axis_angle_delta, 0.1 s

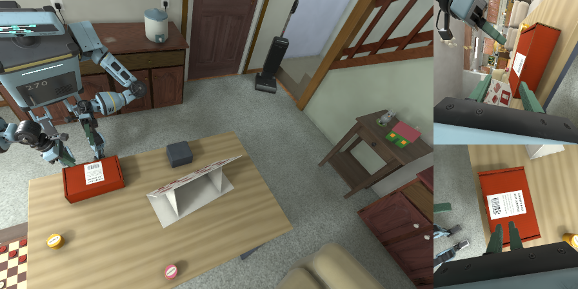R 577 -106 157, 30 32 -90, 93 -30 21, 14. L 477 15 133, 94 -33 -7, -7 2 -100, 60. Base. Camera 1316 -118 1075, -36 52 -78, 68 72 17

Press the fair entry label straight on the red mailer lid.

right position: 1.4 4.8 -2.2; rotation: -0.19 -0.98 0.02 0.5; gripper: 0.0
left position: -0.8 0.6 0.1; rotation: 0.89 -0.02 0.46 0.1
base: 0.0 0.0 0.0
